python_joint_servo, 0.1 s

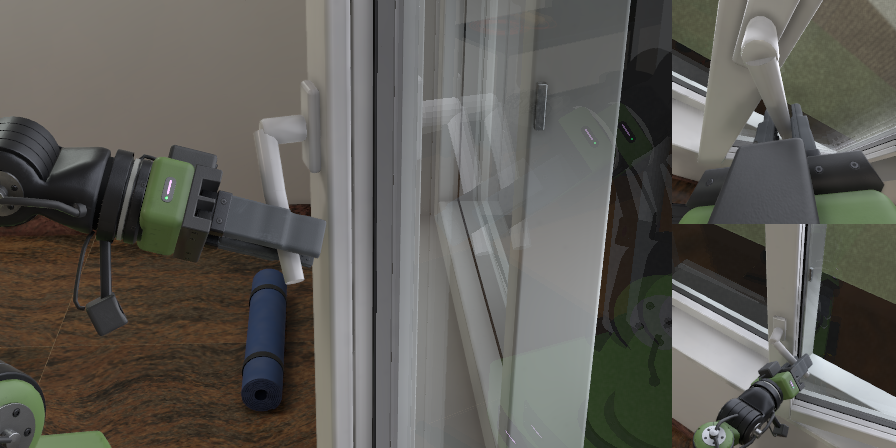R joints -44 -47 -12 143 42 6 -45, 310 -77 1399, 95 -11 -28, 11 -75 65, 21. Torso joints 342. Camera 235 -829 1786, 12 89 -44, 99 -14 -1
arm.servo_j([-0.760, -0.816, -0.216, 2.489, 0.740, 0.099, -0.782])
arm.gripper.move(0.021)
torso.move(0.342)

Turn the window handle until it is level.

arm.servo_j([-0.754, -0.810, -0.215, 2.483, 0.758, 0.078, -0.871])
arm.gripper.move(0.000)
